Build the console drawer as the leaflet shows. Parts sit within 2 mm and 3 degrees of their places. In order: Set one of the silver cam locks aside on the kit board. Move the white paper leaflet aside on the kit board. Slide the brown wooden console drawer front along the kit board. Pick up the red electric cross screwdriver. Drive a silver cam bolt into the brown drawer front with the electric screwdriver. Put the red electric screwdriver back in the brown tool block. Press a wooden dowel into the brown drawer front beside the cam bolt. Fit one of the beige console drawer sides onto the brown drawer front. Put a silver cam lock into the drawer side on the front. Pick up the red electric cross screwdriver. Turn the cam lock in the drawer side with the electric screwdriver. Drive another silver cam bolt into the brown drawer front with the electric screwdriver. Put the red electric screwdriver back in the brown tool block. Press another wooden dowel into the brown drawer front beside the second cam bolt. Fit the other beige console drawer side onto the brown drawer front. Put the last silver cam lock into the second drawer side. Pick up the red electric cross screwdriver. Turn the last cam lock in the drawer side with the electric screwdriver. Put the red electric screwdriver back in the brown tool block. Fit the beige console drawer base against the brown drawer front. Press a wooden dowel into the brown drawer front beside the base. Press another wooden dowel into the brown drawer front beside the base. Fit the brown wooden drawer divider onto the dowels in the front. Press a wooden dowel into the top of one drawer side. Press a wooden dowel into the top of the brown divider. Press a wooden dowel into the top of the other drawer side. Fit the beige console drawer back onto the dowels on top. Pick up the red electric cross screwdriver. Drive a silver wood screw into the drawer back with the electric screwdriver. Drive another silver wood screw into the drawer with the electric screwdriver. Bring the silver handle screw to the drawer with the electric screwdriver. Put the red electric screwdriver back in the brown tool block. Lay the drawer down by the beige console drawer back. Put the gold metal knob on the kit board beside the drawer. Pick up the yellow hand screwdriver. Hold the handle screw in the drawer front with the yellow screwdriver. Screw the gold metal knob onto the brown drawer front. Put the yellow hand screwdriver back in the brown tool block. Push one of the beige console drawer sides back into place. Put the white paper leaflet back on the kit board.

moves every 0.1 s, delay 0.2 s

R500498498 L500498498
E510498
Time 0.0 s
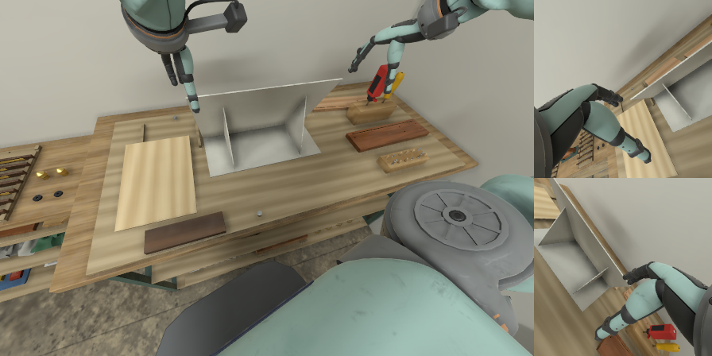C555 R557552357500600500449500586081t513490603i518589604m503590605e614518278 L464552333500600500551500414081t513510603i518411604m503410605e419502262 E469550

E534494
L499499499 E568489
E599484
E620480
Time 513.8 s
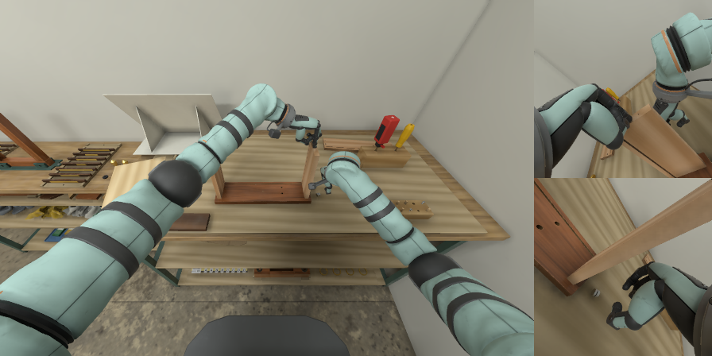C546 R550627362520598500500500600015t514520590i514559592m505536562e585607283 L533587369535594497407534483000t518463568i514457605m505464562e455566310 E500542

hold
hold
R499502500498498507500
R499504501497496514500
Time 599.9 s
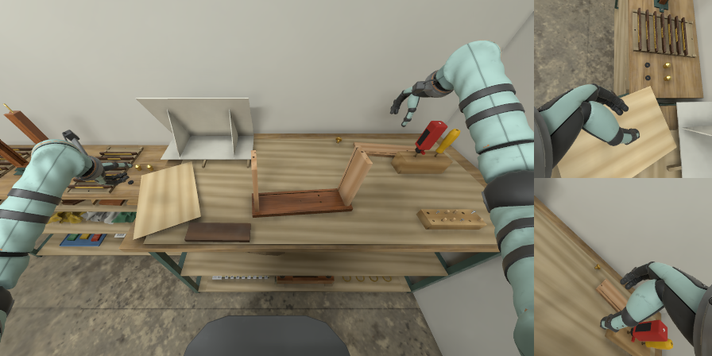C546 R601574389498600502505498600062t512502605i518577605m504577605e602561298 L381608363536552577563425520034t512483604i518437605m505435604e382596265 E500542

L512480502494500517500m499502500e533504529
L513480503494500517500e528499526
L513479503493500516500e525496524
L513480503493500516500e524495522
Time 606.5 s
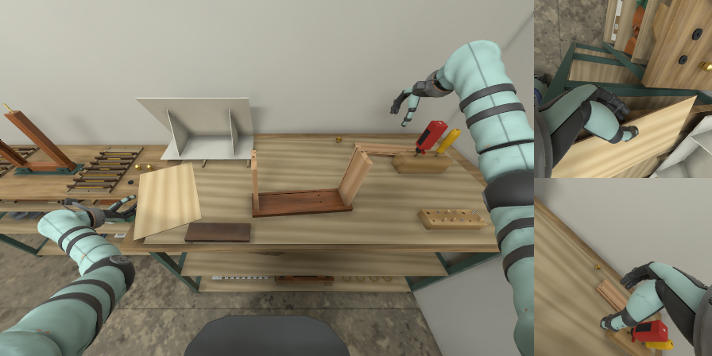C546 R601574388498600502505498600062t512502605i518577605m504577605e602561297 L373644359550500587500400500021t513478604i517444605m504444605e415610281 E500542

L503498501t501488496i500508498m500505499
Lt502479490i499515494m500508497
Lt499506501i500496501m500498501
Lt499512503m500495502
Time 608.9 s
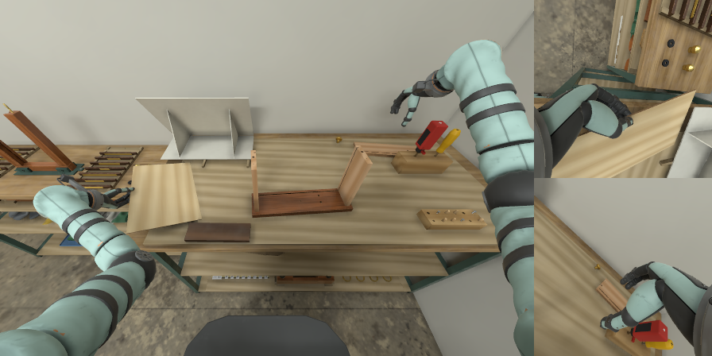C546 R601574388498600502505498600062t512502605i518577605m504577605e602561297 L377629360546524586528405512000t514463601i518454604m506454604e424610284 E500542

L506467501493500517500
L507468502493500517500
L508470503494501517500
L509472503494501517500
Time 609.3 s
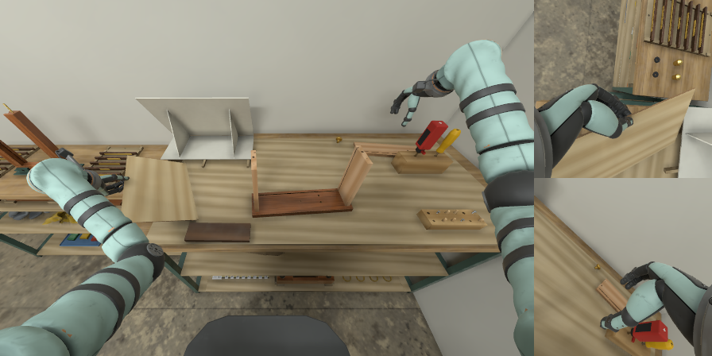C546 R601574388498600502505498600062t512502605i518577605m504577605e602561297 L379615360537544582552417521000t514463601i518454604m506454604e429608288 E500542

L510474503494500517500
L510475503494501517500
L510478503493502516500
L510478503494505516500
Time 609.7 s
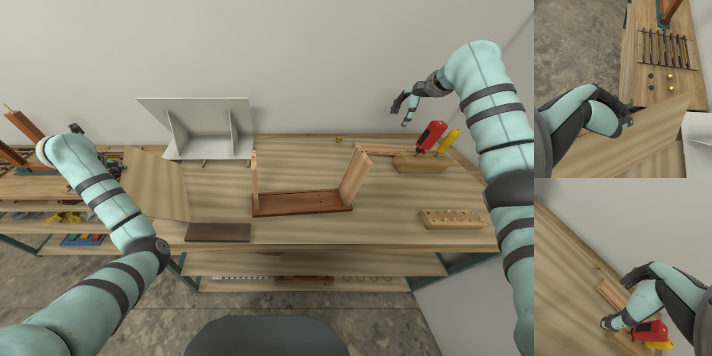C546 R601574388498600502505498600062t512502605i518577605m504577605e602561297 L382604362523560577572436528000t514463601i518454604m506454604e432606290 E500542

L509477503495508516500
L509478503496510515500e492498501
L509480503497511514500e490499500
L508481502497512513500e490499499
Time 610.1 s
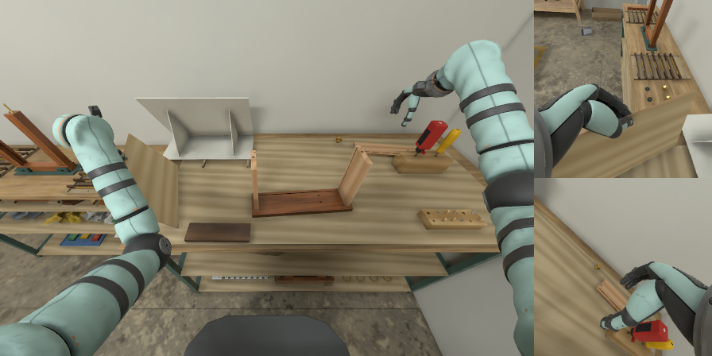C546 R601574388498600502505498600062t512502605i518577605m504577605e602561297 L387594364512572568589461525000t514463601i518454604m506454604e431604292 E500542

L507483502498513512500
L507485502499513512500
L508487502499514512500t505469480m499513493
L508488502500514512500
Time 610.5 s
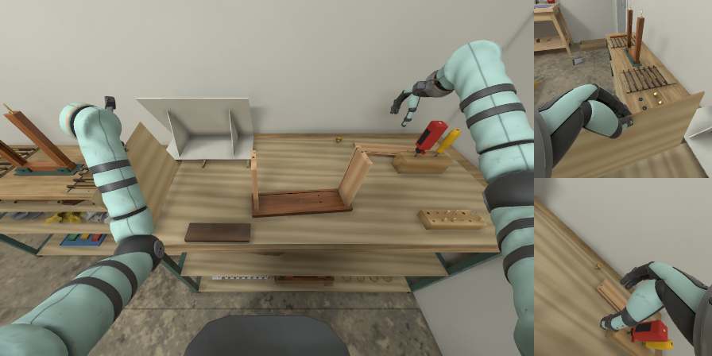C546 R601574388498600502505498600062t512502605i518577605m504577605e602561297 L390589365510577564597479510000t513463601i518455604m506453604e428604291 E500542

L507490501501513511500
L505492501501511508500t507469479m504511494
L503494500501507505500
L501496499501504503500
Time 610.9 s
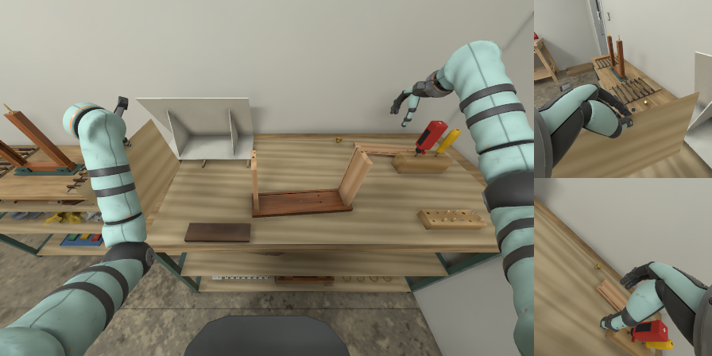C546 R601574388498600502505498600062t512502605i518577605m504577605e602561297 L394584367509578561599498489000t513463602i518455604m502454604e422606288 E500542

L500497499500502501500i498523486m499513492
hold
hold
hold
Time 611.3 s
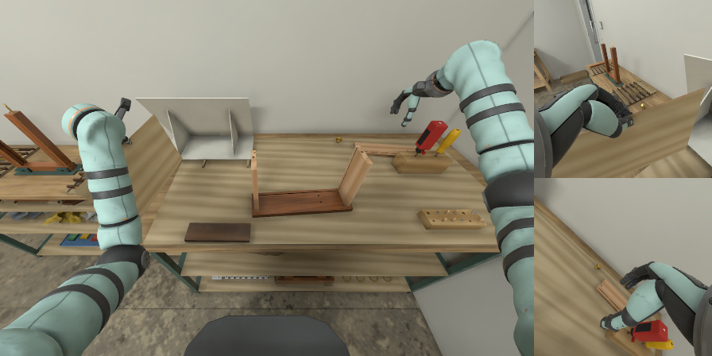C546 R601574388498600502505498600062t512502605i518577605m504577605e602561297 L394584367509578561599500485000t514463602i518455604m504454604e420606287 E500542

Lm502511494
hold
L499498498
hold
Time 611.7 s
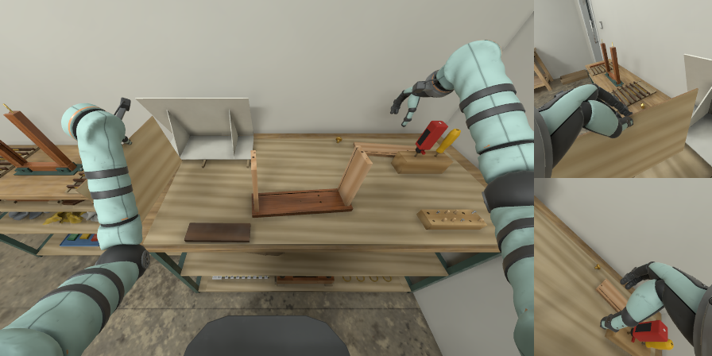C546 R601574388498600502505498600062t512502605i518577605m504577605e602561297 L394584367509578561599500485000t514463602i518454604m501455603e420606288 E500542

hold
hold
R493501497503494501500 L502484499500505500500e496494506
R487504495507488503500 L505470499501510501500e497487512
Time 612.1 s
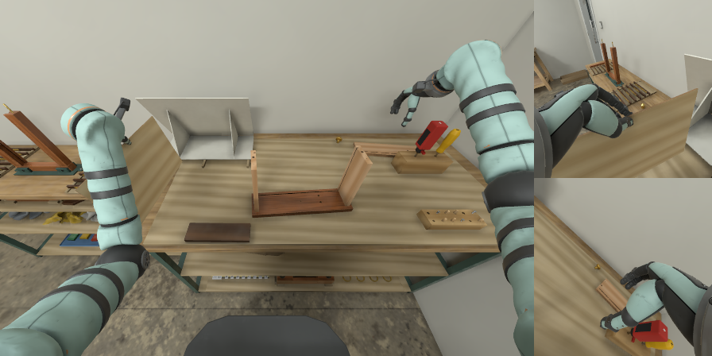C546 R601574388498600502505498600062t512502605i518577605m504577605e602561297 L394584367509578561599500485000t514463602i518454604m501455604e420606287 E500542

R486505493508485504500 L509461498501512501500e501482517
R486505493509484504500 L512456498501514501500t505469479
R485506494509484504500 L514456498501514501500
R484506495508485504500 L516458499501514501500
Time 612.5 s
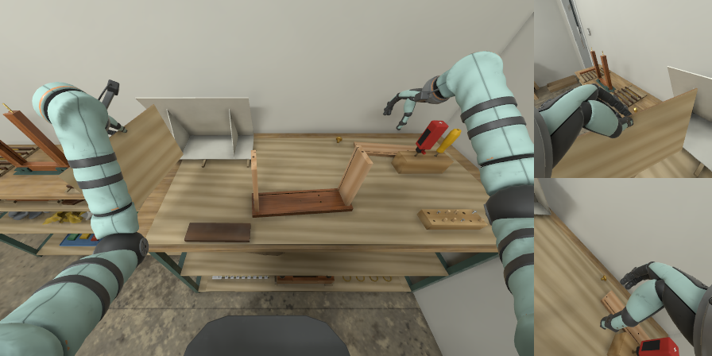C546 R596576387493599511488488599062t512502605i518577605m504577605e605566294 L397571366517578560596502471000t514463602i518454604m501455604e420601292 E500542

R484505495508485504500 L519459499501514501500
R484505495509484504500 L522461499501513501500e514472518
R485505494509484504500 L525463498501512501500e516472516
R485506494508485504500 L527463498501511501500t504469480m503512493e520471515
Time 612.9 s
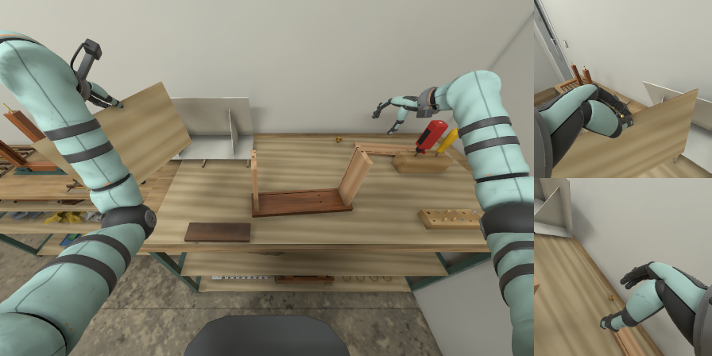C546 R589579386484596521466474591062t512502605i518577605m504577605e606574291 L405553366528577556587504451000t514463602i518454604m501455604e426589302 E500542

R485506494508485504500 L529465498501511501500
R484505495509484504500 L530467498501511501500
R485506495509484504500 L532469499501511501500m498511493
R484506495508485503500 L534472499500511501500
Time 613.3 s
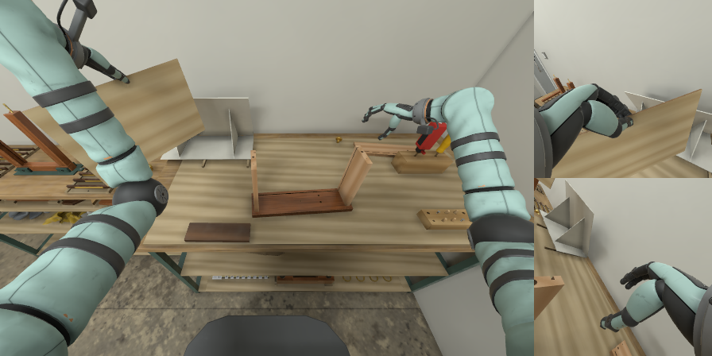C546 R582582384472592529448461576062t512502605i518577605m504577605e604581289 L418538366537577552577506437000t514464602i518455604m507454604e435576308 E500542

R484505495508485503500 L537476498500511501500
R484505495509484504500 L539479498501510501500e521484501
R484505495509484504500 L540483498501510501500e517489499
R484505496508485503500 L540487498501510501500e518491498
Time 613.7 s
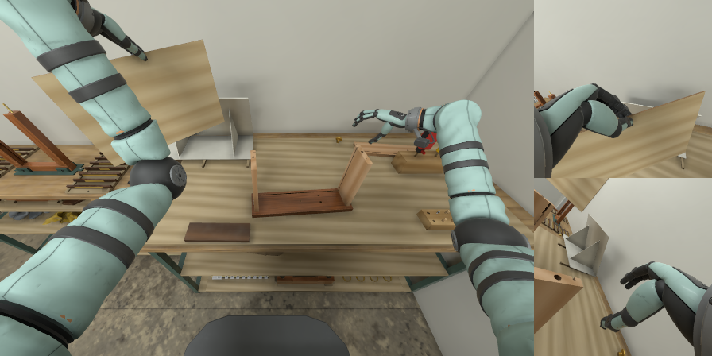C546 R575585382460586532435449556062t512502605i518577605m504577605e600585290 L434527366543578545565507425000t513464602i518455604m507454604e448565311 E500542

R487504496506488503500 L541489498501510501500e518494497
R490503496505491502500 L542491498500510501500e516496497
R494500497503494501500 L543492497500509501500e509498498
R497499498 L542495497500509501500e503501499
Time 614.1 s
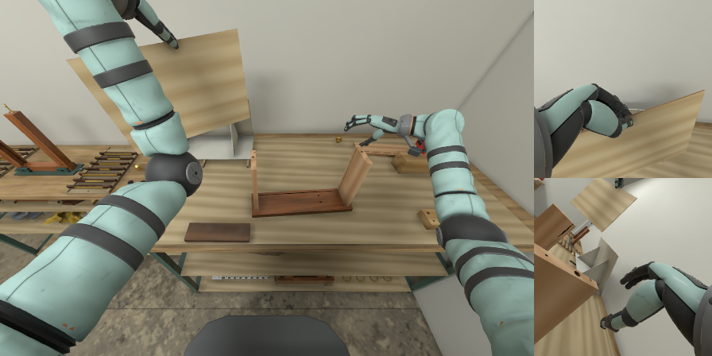C546 R569588381449580532428440535062t512502605i518577605m504577605e595586293 L453522366548578539553510416000t513463602i518455604m507454604e457560310 E500542

L542496498501509501500e499501500
L542497498501508501500t505469479m497512493e497501501
L541498498500508501500e497499501
L542498498500508500500e491496503
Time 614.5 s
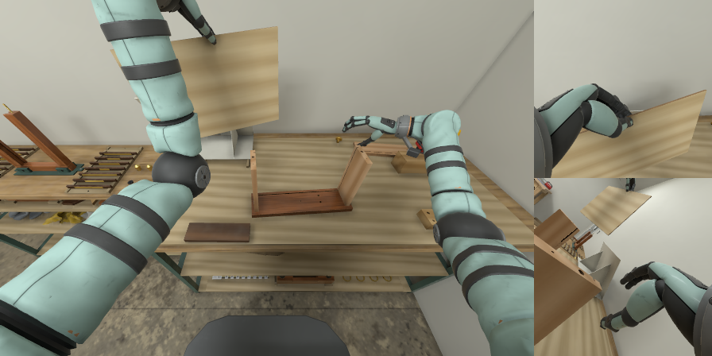C546 R568588381447579532427439532062t512502605i518577605m504577605e594586294 L473521366551580533541511410000t513463602i518455604m507454604e460559309 E500542

L544497497500508500500e485494504
L546499497500509501500e483489505
L548499498500509501500e484482505
L549498498500508500500e490478503
